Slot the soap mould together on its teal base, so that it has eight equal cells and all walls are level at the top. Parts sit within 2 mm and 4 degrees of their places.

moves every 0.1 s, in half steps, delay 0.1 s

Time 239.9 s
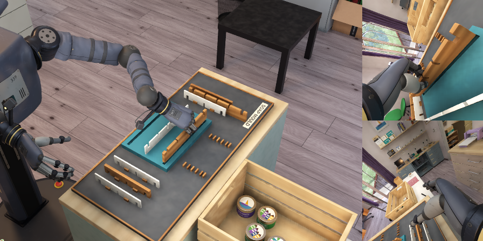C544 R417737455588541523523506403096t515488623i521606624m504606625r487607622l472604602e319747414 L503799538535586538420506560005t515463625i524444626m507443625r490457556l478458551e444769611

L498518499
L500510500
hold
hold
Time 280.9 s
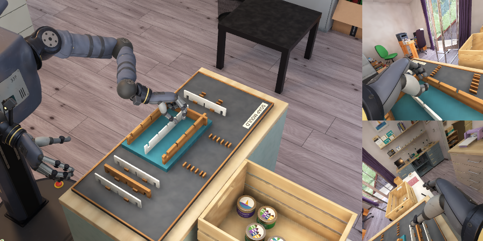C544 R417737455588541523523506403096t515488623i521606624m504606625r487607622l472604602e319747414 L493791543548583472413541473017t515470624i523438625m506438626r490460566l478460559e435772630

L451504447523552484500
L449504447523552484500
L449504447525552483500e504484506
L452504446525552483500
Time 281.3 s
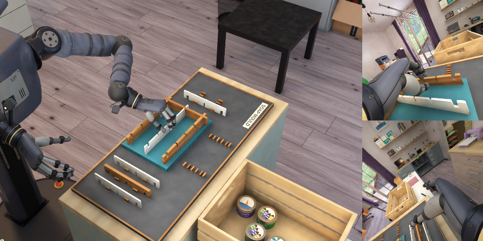C544 R417737455588541523523506403096t515488623i521606624m504606625r487607622l472604602e319747414 L482791532547583469417553516016t515469624i523438625m506438626r490460566l479461559e434771632

L452504446523554484500
L452506446523554484500
L451506447524552485500
L450504445525552483500
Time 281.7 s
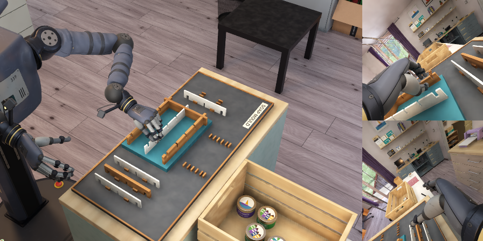C544 R417737455588541523523506403096t515488623i521606624m504606625r487607622l472604602e319747414 L471793520545583466439556556016t515469624i523438625m506438626r490460566l479461559e436768631

L450502445525554483500
L452502446524552485500e528470471
L452504446523552484500e532464464
L452504446523552482500
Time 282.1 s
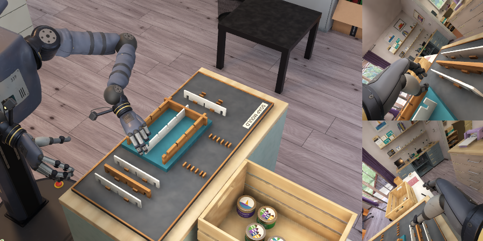C544 R417737455588541523523506403096t515488623i521606624m504606625r487607622l472604602e319747414 L460794508542584465474548584016t515469624i523438625m506438626r490460566l479461559e441764626

L451504447525552483500
L451504447524554485500
L452504446524554485500
L450504445525552483500
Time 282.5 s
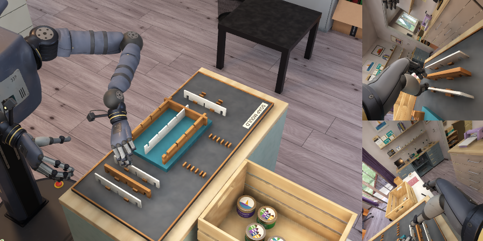C544 R417737455588541523523506403096t515488623i521606624m504606625r487607622l472604602e319747414 L449795496539585465515532594016t515469624i523438625m506438626r490460566l479461559e448754614

L451508447525550483500
L456510452522546486500
L468514464516534490500
L480516480510522493500
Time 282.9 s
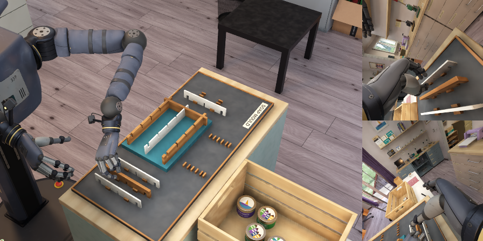C544 R417737455589541523523506403096t515488623i521606624m504606625r487607622l472604602e319747414 L439797484536587466552511585016t515469624i523438625m506438626r490460566l479461559e453740596

L490510493505510498500
hold
hold
L500500500500500500500
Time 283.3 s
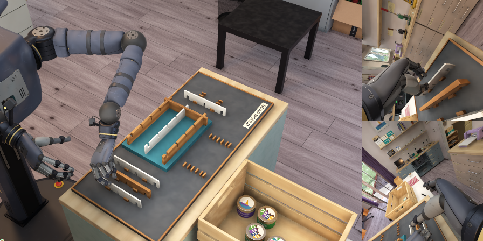C544 R417737455588541523523506403096t515488623i521606624m504606625r487607622l472604602e319747414 L436799481536587467560506580016t515469624i523438625m506438626r490460566l479461559e453738590

hold
L500504500
L500520500
L500538500e500516496
L500544500
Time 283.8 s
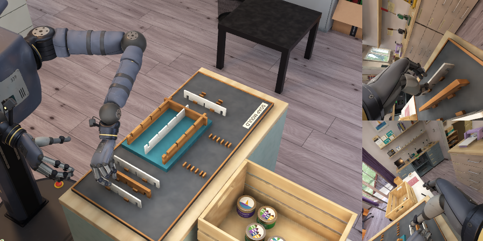C544 R417737455588541523523506403096t515488623i521606624m504606625r487607622l472604602e319747414 L436800481536587467560506580016t515469624i523438625m506438626r490460566l479461559e453739590

L500536500t500497500i500504500m500505500
L500524500t500496500i500505500m500506500
L500510500i500505500
Lt500496500i500505500m500506499
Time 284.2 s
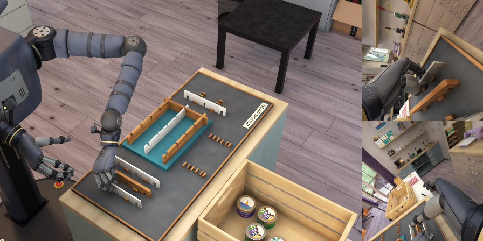C544 R417737455588541523523506403096t515488623i521606624m504606625r487607622l472604602e319747414 L436808481536587467560506580011t515467624i523440625m506441626r490460566l479461559e453743589

Lt500497500i500505500m500506499
Lt500496500i500505500m500505500
Lt500499500i500501500m500500499
Lt500493497i499502498m500502498r500500499l500500499
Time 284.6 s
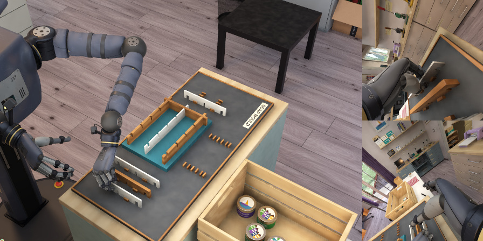C544 R417737455588541523523506403096t515488623i521606624m504606625r487607622l472604602e319747414 L436809481536587467560506580003t515464625i524446626m506447626r490460566l479461559e453743589

Lt501486495i499505498m500505497r500500497l500500497
Lt502484494i498507497m499507497
Lt501491497i499505498m499505498r500500497
L500496500t501491497i499505498m499506497r500500497l501499498
